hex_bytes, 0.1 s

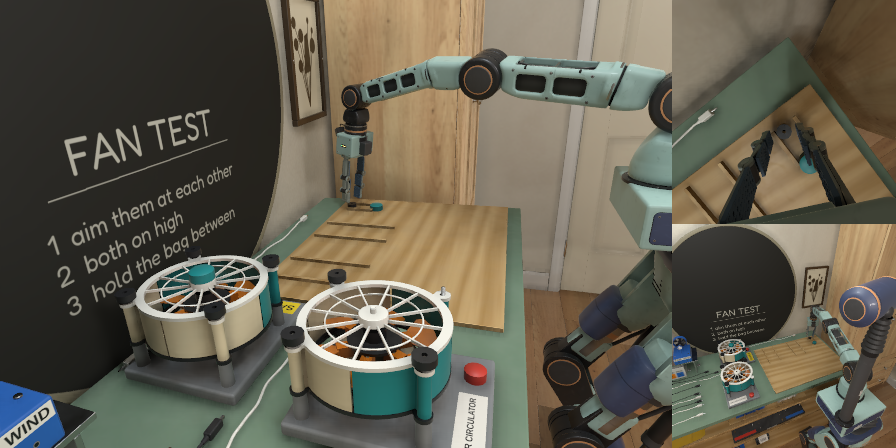R 24 384 1257, -10 99 9, 68 0 73, 42. Base. Camera 442, -2 36 93, 100 6 0

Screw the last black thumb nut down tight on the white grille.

800800800800800800B27800800800
